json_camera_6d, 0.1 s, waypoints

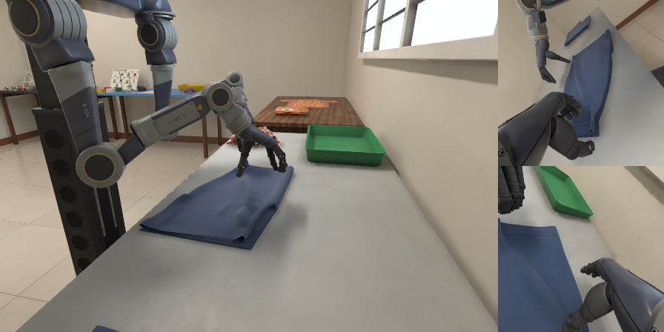R 29 10 809, 3 95 30, 93 -14 35, 96, tips 15 -12 123, 21 101 126, 4 107 125, -12 107 122, -28 104 102. L -29 -76 1053, 11 93 35, -13 -34 93, 57, tips 15 -11 125, 21 -83 125, 4 -83 125, -12 -83 121, -28 -85 110. Base. Camera 386, -1 -94 -35
{"right": {"position": [0.029, 0.010, 0.809], "rotation": [-0.378, -0.267, 0.887, 0.926, -0.139, 0.352], "gripper": 0.096, "thumb": [0.015, -0.012, 0.123], "index": [0.021, 0.101, 0.126], "middle": [0.004, 0.107, 0.125], "ring": [-0.012, 0.107, 0.122], "little": [-0.028, 0.104, 0.102]}, "left": {"position": [-0.029, -0.076, 1.053], "rotation": [-0.985, 0.151, -0.082, -0.129, -0.337, 0.933], "gripper": 0.057, "thumb": [0.015, -0.011, 0.125], "index": [0.021, -0.083, 0.125], "middle": [0.004, -0.083, 0.125], "ring": [-0.012, -0.083, 0.121], "little": [-0.028, -0.085, 0.110]}, "base": [0.000, 0.000, 0.000]}

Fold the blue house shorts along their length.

{"right": {"position": [0.028, 0.010, 0.809], "rotation": [-0.371, -0.271, 0.888, 0.928, -0.132, 0.347], "gripper": 0.096, "thumb": [0.015, -0.012, 0.123], "index": [0.021, 0.106, 0.124], "middle": [0.004, 0.108, 0.125], "ring": [-0.012, 0.107, 0.122], "little": [-0.028, 0.104, 0.102]}, "left": {"position": [-0.030, -0.077, 1.053], "rotation": [-0.985, 0.152, -0.082, -0.130, -0.336, 0.933], "gripper": 0.057, "thumb": [0.015, -0.011, 0.125], "index": [0.021, -0.083, 0.125], "middle": [0.004, -0.083, 0.125], "ring": [-0.012, -0.083, 0.121], "little": [-0.028, -0.085, 0.110]}, "base": [0.020, -0.002, 0.000]}
